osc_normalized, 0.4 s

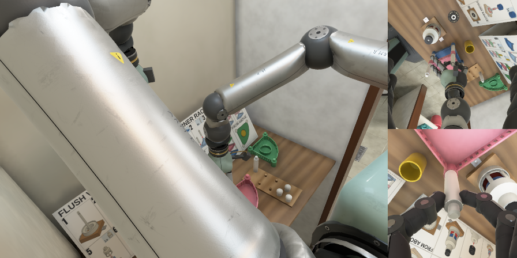R 526 5 214, -3 3 -100, -88 48 4, 12, tips 0 -15 143, 23 87 142, 0 14 145, -23 87 142. L 600 174 534, -1 0 -100, 88 -47 -1, 126, tips 0 76 145, 23 -74 147, 0 -74 147, -23 -74 147. Base. Camera 80 309 916, 68 -36 -64, -55 -83 -12

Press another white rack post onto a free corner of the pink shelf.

[-0.004, -0.004, 0.043, 0.000, 0.000, 0.000, 1.00, 0.000, -0.009, 0.002, 0.000, 0.000, 0.000, 0.000, 0.010, 0.010, 0.000, 0.000, 0.000, -0.007, -0.001, 0.004, 0.000, 0.000, 0.000, -1.00, 0.000, 0.000, 0.000, 0.000, 0.000, 0.000, 0.000, 0.000, 0.000, 0.000, 0.000, 0.000, 0.000, 0.000, 0.000]
